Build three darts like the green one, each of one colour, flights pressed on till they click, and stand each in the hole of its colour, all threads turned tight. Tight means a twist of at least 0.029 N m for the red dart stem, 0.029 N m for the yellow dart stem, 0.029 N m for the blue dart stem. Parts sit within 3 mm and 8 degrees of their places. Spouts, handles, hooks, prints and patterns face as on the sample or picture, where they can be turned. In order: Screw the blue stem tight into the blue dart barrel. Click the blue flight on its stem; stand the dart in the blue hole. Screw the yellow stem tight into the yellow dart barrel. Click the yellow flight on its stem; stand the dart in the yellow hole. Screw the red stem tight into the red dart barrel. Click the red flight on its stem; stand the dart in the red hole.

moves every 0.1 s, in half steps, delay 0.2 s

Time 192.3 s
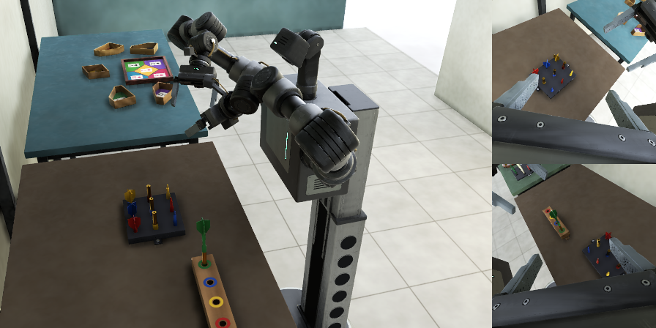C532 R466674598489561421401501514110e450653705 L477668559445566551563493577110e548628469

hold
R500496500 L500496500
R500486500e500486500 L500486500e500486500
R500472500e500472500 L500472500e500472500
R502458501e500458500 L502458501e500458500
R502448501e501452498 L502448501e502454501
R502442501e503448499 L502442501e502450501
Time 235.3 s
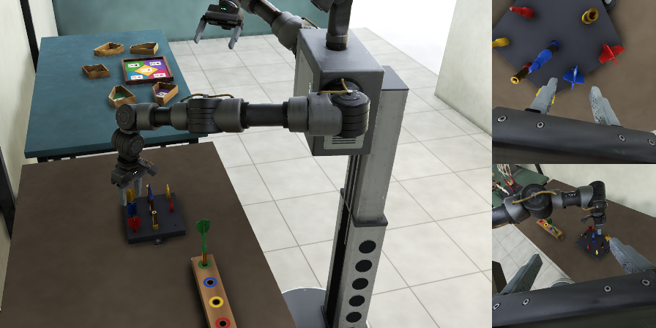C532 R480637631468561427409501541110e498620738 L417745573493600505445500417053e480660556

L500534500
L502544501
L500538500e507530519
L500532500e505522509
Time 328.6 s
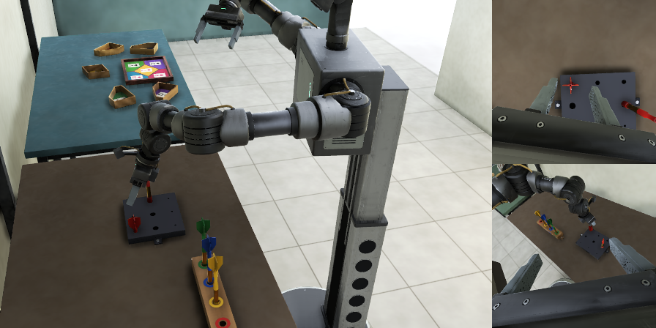C532 R480637631468561427409501541110e498620738 L421735557460591488490508599053e482653518

L500534500
L500518500500500500500
hold
hold
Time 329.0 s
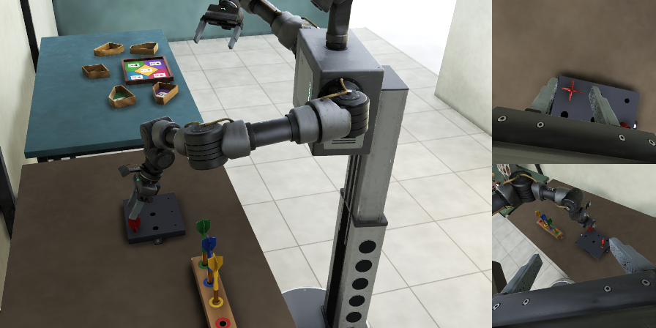C532 R480637631468561427409501541110e498620738 L420745555456589486471501596053e483662517

hold
hold
L502516501e500502500
L501534498
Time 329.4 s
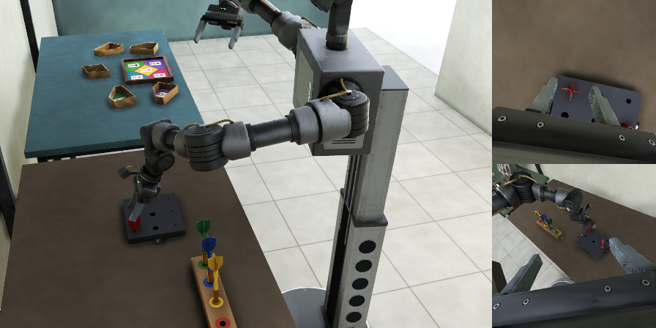C532 R480637631468561427409501541110e498620738 L420745555456589487471500596053e483662517

L501542498
L501538498
L500530500
L502524501
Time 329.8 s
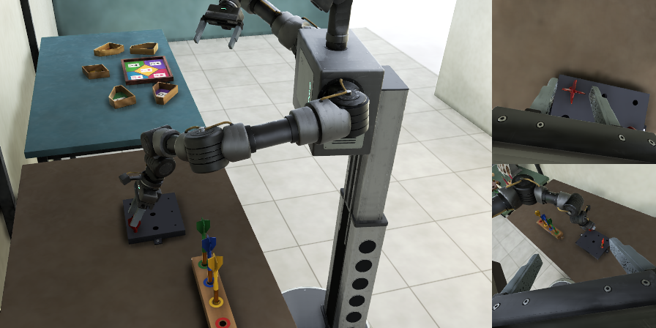C532 R480637631468561427409501541110e498620738 L421752555456589487471500596053e483665518

hold
hold
L500500500
hold
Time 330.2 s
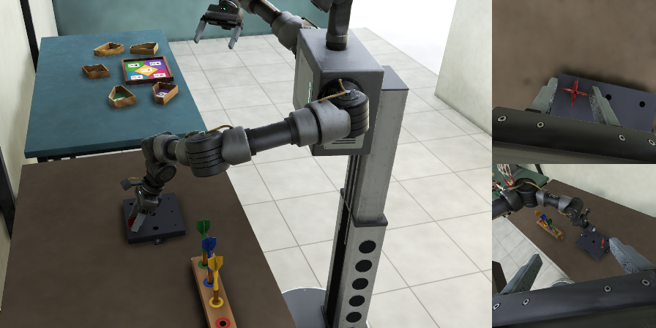C532 R480637631468561427409501541110e498620738 L421755555456589487472500596053e483667519

hold
L500500500500500500460
L500498500500500500460
L500498500500500500460
L500498500500500500462
hold
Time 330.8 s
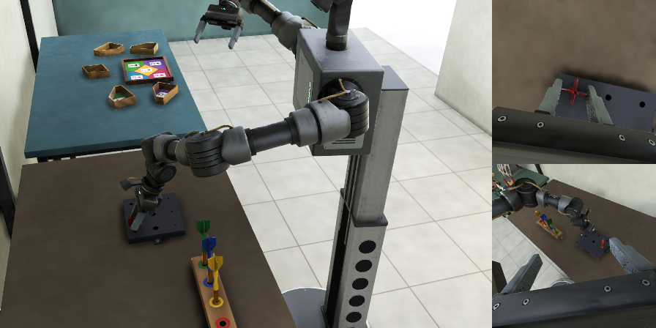C532 R480637631468561427409501541110e498620738 L421755555456589487472500596037e483667519

hold
L500492500
L500478500
L502456501500502500500
L502436505503506499500
L503422512501514498500
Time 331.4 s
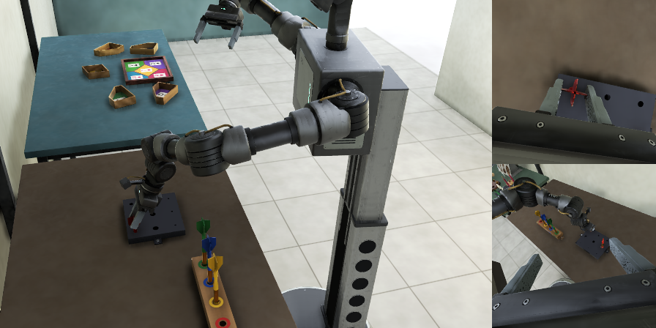C532 R480637631468561427409501541110e498620738 L421754555456589487472500596036e483666519

L502416521501522498500
L503418537501530498500
L504424548502534496500
L506436562501534498500
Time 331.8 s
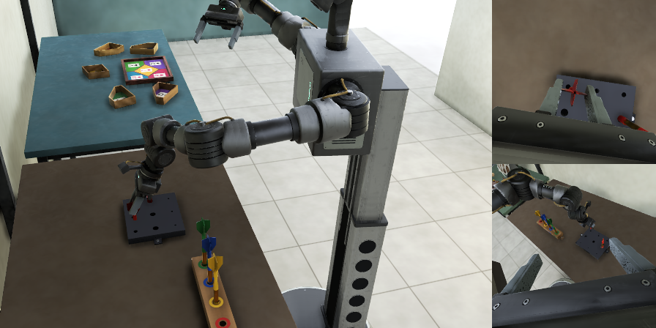C532 R480637631468561427409501541110e498620738 L421740557456589491480500598036e483657515

L509444572501534498500
L510456584500534500500
L510462593502536501500e488472541
L511474600501538503500
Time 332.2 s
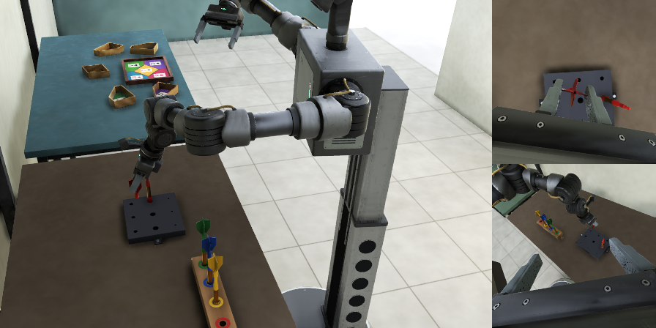C532 R480637631468561427409501541110e498620738 L422726569456590502502499600036e482649517

L512482598500536504500
L512490585498528504500
L506494562499516502500
L504498535
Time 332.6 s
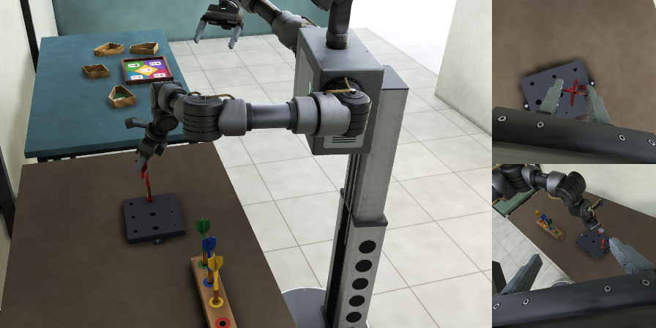C532 R480637631468561427409501541110e498619738 L424721587457589512527500596036e480645525

L502500514
hold
hold
hold
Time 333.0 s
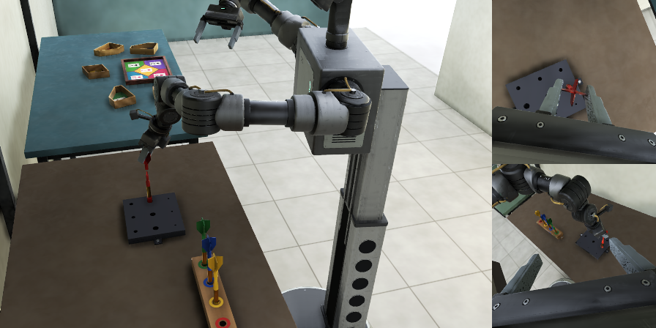C532 R480637631468561427409501541110e498619738 L425720596457589515534500594036e479645531

L500504500
L500508500
L498512499
L498512499
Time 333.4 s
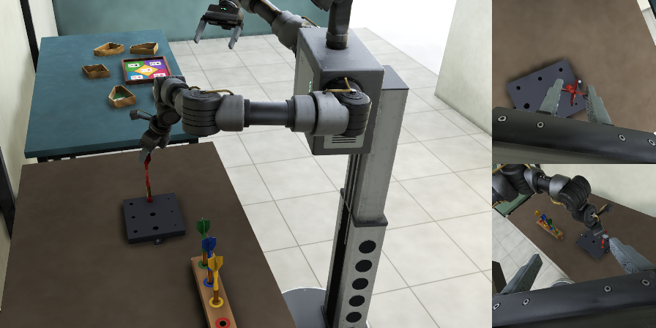C532 R480637631468561427409501541110e498619738 L425720596457589515534500594036e479645531

L501514498
L501516498
L500518500
L500520500
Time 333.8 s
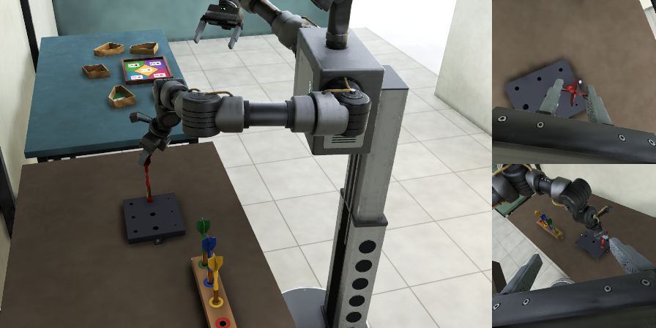C532 R480637631468561427409501541110e498619738 L425723596457589515534500594036e479646531

L500520500
L500524496499500497500
L500528496
L500526496498500495500
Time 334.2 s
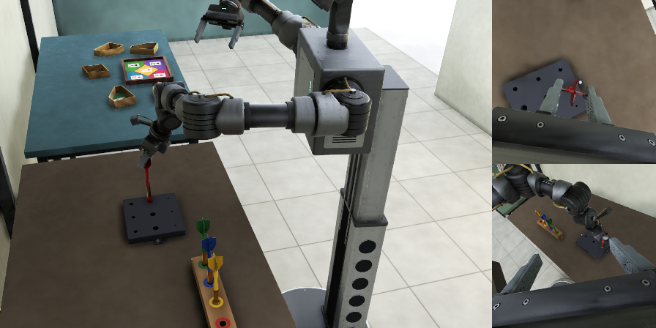C532 R480636631468561427409501541110e498619738 L425725596456589515533500594036e479648531

L500530496
hold
L498532495
hold
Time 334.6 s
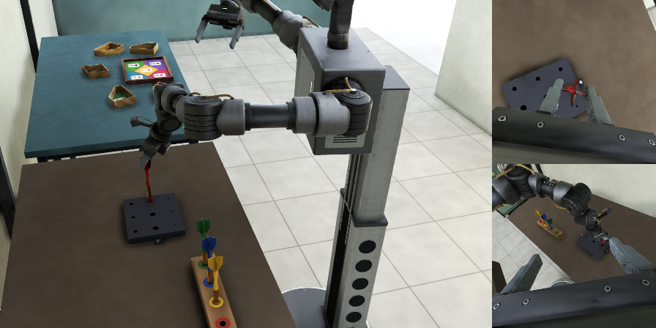C532 R481636631468561427409501541110e498619738 L425726596457589515533500594036e479649532

hold
hold
L499518497499500497500
L501506498498500499500
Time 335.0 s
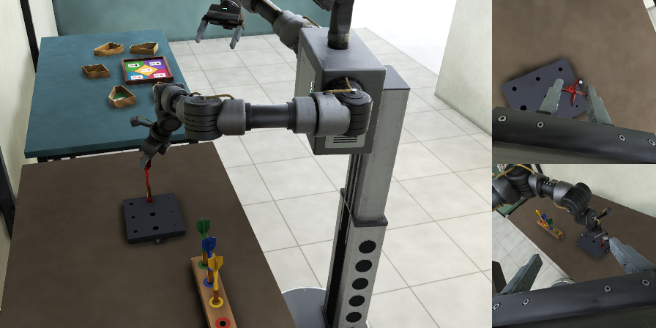C532 R481636631468561427409501541110e498619738 L425726596456589515533500594036e479649531

L500492500
L500476500
L500454500500500500500
L502444501
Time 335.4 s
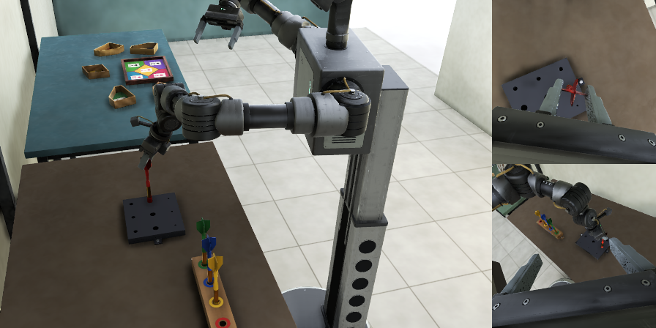C532 R480637631468561427409501541110e498620738 L425725596457589515533501594036e479649531

L503450499
L502462501
L500480500
hold
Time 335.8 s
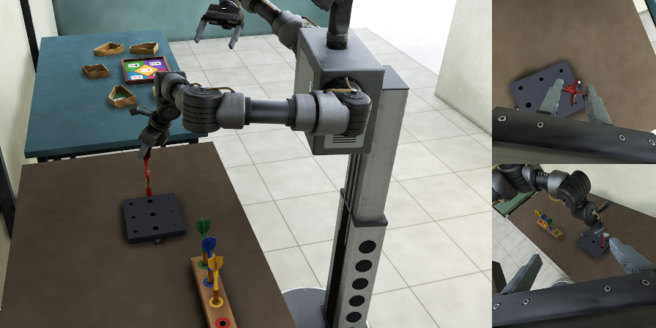C532 R480636631468561427409501541110e498619738 L426715596456589515533501594036e479643531

hold
hold
hold
hold
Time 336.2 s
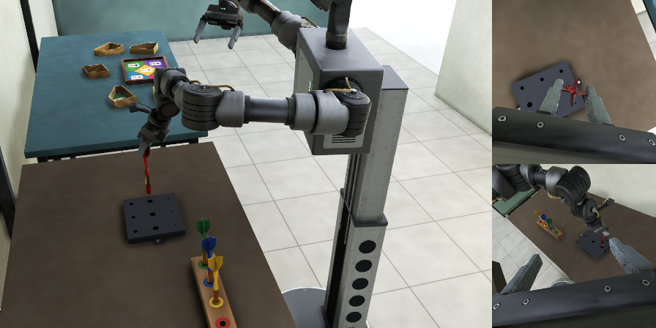C532 R480637631468561427409501541110e498619738 L425714596457589515533501594036e480641531

hold
L507494479
L518488456
L532486422503496499500
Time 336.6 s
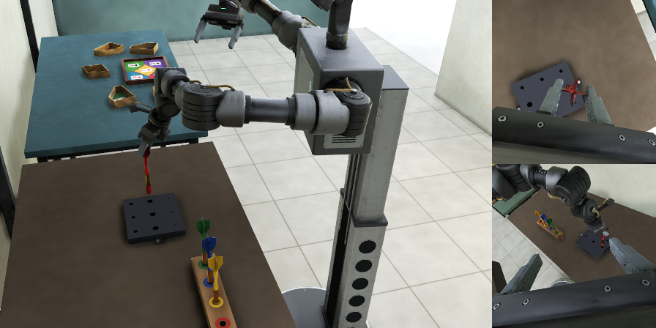C532 R480637631468561427409501541110e498619738 L426714595457589515533501594036e480641530

L542490398501490498500e527488404
L548494381501486498500e534486397
L552496378502484496500
L552496377500482496500
